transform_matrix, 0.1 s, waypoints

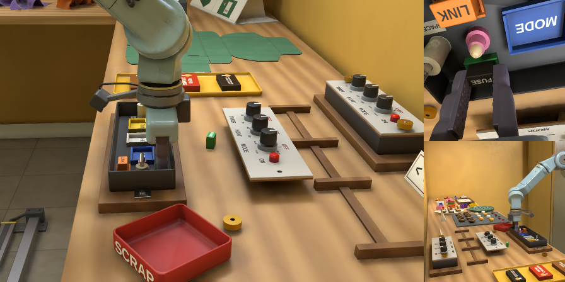R 590 -72 47, 0 0 -100, 0 100 0, 23. Camera 571 -777 398, 12 90 -42, 99 -12 3
matrix: -1.000 0.004 0.004 0.590 0.004 1.000 0.005 -0.072 -0.004 0.005 -1.000 0.047; gripper: 0.023

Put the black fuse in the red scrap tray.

matrix: -1.000 -0.001 0.002 0.590 -0.001 1.000 0.002 -0.073 -0.002 0.002 -1.000 0.081; gripper: 0.017
